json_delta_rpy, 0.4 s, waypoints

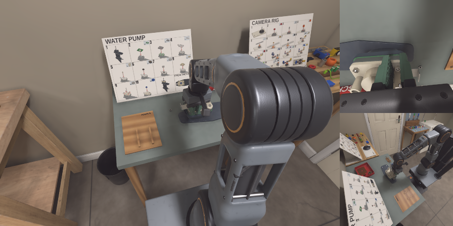R 430 -62 98, 0 0 -100, -11 99 0, 15. Base. Head -14 49. Camera 16 147 590, 64 -16 -75, -25 -97 0

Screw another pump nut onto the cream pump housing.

{"arm": {"position": {"x": 0.1, "y": 0.3, "z": 0.1}, "grip": 0.00}}
